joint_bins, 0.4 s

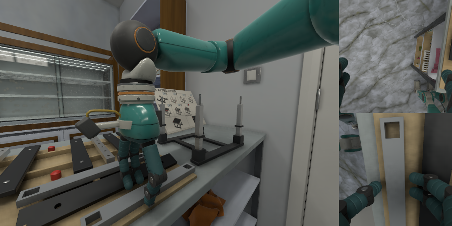R joints 95 71 -77 135 90 -81 90, 342 -173 32, -2 -1 -100, 100 -8 -2, 38, tips 0 -28 146, 12 27 146, -12 27 146. L joints 148 23 105 74 67 95 -155, 510 464 355, 26 0 -97, -1 -100 0, 126, tips 0 75 145, 12 -74 147, -12 -74 147. Torso joints 440. Base. Head -46 6. Camera 168 -66 182, 69 -71 -10, -72 -70 0

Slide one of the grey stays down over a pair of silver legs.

126 134 128 131 126 129 126 77 128 128 128 128 128 128 128 128 128 128 128 128 128 128 128 128 255 128 128 128 128 128 128 128 128 128 128 128 128 128 128 128
